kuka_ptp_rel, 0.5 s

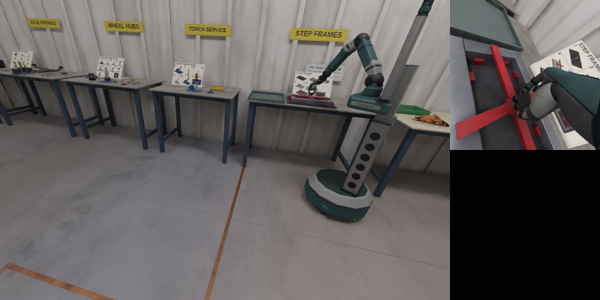R joints 25 33 112 -2 -4, 577 -229 948, -1 -4 -100, 93 -38 1, 19, tips 6 24 123, 18 71 125, 6 45 62. Torso joints 675. Base. Camera -210 1830 1313, 61 -63 -48, -70 -71 5

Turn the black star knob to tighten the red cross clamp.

PTP_REL {A1 1.31, A2 -0.37, A3 2.54, A4 -3.96, A5 20.59}
GRIP(0.4)
SET_thumb({thumb_x 6.9, thumb_y 6.4, thumb_z -3.2})
SET_index({index_x 0.0, index_y -2.7, index_z -1.1})
